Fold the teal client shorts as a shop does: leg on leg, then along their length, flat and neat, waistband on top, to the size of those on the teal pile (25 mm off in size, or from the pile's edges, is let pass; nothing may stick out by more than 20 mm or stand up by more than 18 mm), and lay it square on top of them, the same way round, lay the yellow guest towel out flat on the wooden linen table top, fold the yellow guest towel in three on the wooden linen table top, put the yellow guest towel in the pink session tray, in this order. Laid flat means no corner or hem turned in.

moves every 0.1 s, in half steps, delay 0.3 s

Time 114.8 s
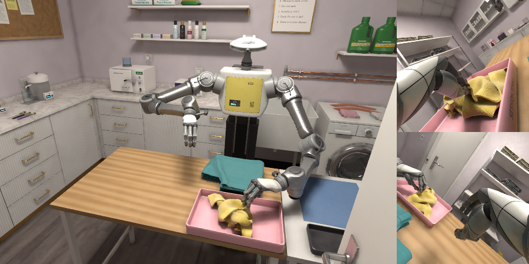C523 R496624514500591458501458409048t513518634i525583635m507583635r489583632e428605614 L553659454438575477570566526000t517459635i525447635m508445637r489449631e652636539

L491440502501494496500t506457477
L491434502503490496500t506457477
L489432502503486496500t506457477
L487428504503484496500t506457477e523418464
L487428506503484494500t506457477e519398461
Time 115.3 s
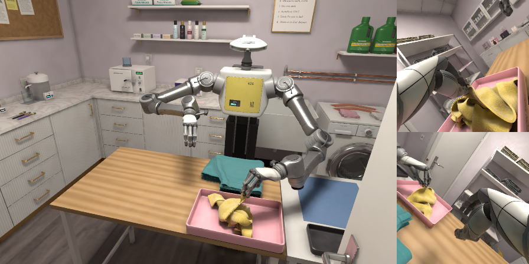C523 R496624514500591458501458409048t513518634i525583635m507583635r489583632e428605614 L550646454441577475571564529000t517458635i525447635m507446637r489449631e657627534

L487428506503484494500t506457477e514368456
L487428506503484496500t506457477
L487430506503484496500t506457477
Re501498496 L489430506503484494500t506457477e468306474
L491430506503484492500t506457477e457326490
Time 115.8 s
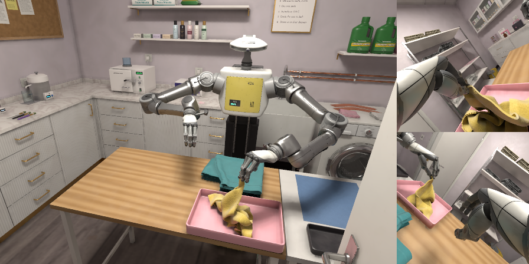C523 R496624514500591458501458409048t513518634i525583635m507583635r489583632e428605614 L547626454449580468568560542000t517458635i525447635m507446637r489449631e664592522

L493432505503482492500t506457477e453356501
L495430503503482494500t506457477e453370512
L495432503503482496500t506457477e456390516
L493430505503482496500t506458477e458406519
L493432507503482496500t506458477e461418521
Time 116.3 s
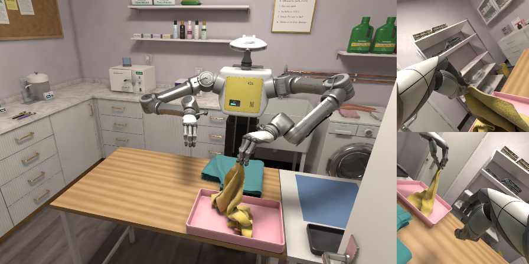C523 R496624514500591458501458409048t513518634i525583635m507583635r489583632e428605614 L544608455457583464563556554000t517458635i525447635m507446637r489449631e655549521

L493430507501482496500t506457477e461422525
L493430505501482496500t506457477e465430526
L493430505503482496500t506458477e464432528
L493432507502482498500t506458477e464438530
L493430505500482498500t506458477e468448529
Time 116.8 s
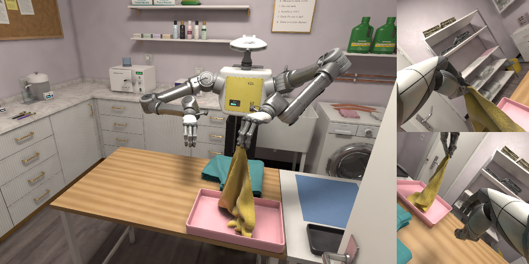C523 R496624514500591458501458409048t513518634i525583635m507583635r489583632e428605614 L543590455465584459554554564000t517458635i525447635m507446637r489449631e647526527

L495432505500484498500t506457477e473456525
L495438505502484498500t506457477e476464522
L497446504502486498500t506458477e478472518
L499454504500488498500t506458477e483480513
L500460502500490498500t506458477e486488508
